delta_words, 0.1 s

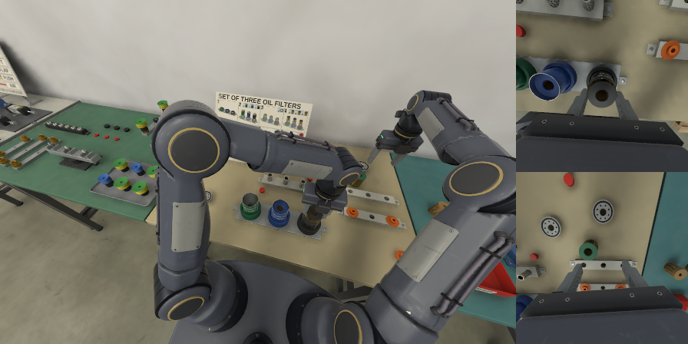R 466 469 445, 0 100 0, 99 0 -16, 74. L 184 512 257, 0 100 0, 97 0 -26, 51. Base. Camera 621, 0 77 64, 100 0 0

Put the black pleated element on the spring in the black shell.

R right 0 L left 1 down 5 tipaway 0 close 6 B500500500
